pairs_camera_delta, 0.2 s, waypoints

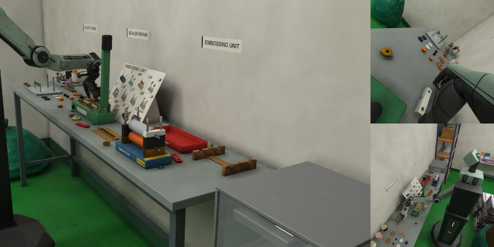R -541 -153 2326, 16 91 39, -56 -24 79, 65, tips 19 -1 149, 20 113 150, 8 52 89, -13 49 79. Base. Camera 534, 3 -96 -26

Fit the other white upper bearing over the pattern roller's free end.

position x=+3 y=+16 z=+7 rotation rx=+0.1 ry=+0.0 rz=-0.1 grip=+1 thumb thumb_x=+0 thumb_y=+0 thumb_z=+0 index index_x=-1 index_y=+0 index_z=+0 middle middle_x=+0 middle_y=+0 middle_z=+0 ring ring_x=+0 ring_y=+0 ring_z=+0 | base forward=+0 left=+0 turn_left=+0.0
